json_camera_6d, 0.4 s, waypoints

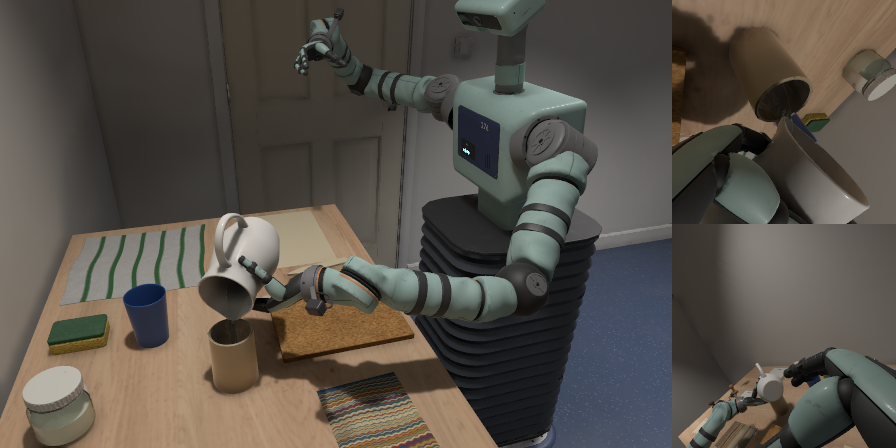R -26 -358 1144, 48 65 -58, -86 23 -45, 81, tips 13 -10 103, 18 89 104, 3 90 105. L -159 90 814, -90 -42 -6, 36 -66 -66, 81, tips 14 10 103, 18 -85 105, 3 -88 105. Camera 624, 0 -89 -45
{"right": {"position": [-0.026, -0.358, 1.144], "rotation": [0.160, -0.720, -0.676, -0.862, 0.232, -0.451], "gripper": 0.081, "thumb": [0.013, -0.010, 0.103], "index": [0.018, 0.089, 0.104], "middle": [0.003, 0.090, 0.105]}, "left": {"position": [-0.159, 0.090, 0.814], "rotation": [-0.237, 0.618, -0.750, 0.358, -0.662, -0.659], "gripper": 0.081, "thumb": [0.014, 0.010, 0.103], "index": [0.018, -0.085, 0.105], "middle": [0.003, -0.088, 0.105]}}

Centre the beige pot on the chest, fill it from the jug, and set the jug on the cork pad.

{"right": {"position": [-0.026, -0.358, 1.144], "rotation": [0.160, -0.720, -0.675, -0.862, 0.231, -0.451], "gripper": 0.081, "thumb": [0.013, -0.010, 0.103], "index": [0.018, 0.089, 0.104], "middle": [0.003, 0.090, 0.105]}, "left": {"position": [-0.161, 0.092, 0.804], "rotation": [-0.226, 0.744, -0.629, 0.329, -0.550, -0.768], "gripper": 0.069, "thumb": [0.015, -0.030, 0.105], "index": [0.017, -0.061, 0.107], "middle": [0.004, -0.061, 0.104]}}
